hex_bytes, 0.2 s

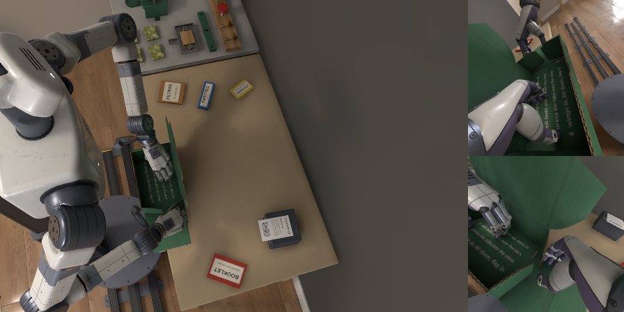R -127 1458 375, -13 93 34, 87 -6 49, 28, tips 15 26 124, 21 70 126, 4 68 125, -13 69 122, -28 71 109. L -187 1471 558, 0 100 -1, -55 1 84, 69, tips 14 -2 124, 21 -86 125, 4 -87 125, -12 -89 121, -27 -91 109. Base. Camera 2268, 7 92 39, 100 -8 0

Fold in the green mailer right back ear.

9708108686A97AA8D3B768008008008008008008008008008008008008008008008008008008008008004EA800800800800800800800800800800800800800800800800800800
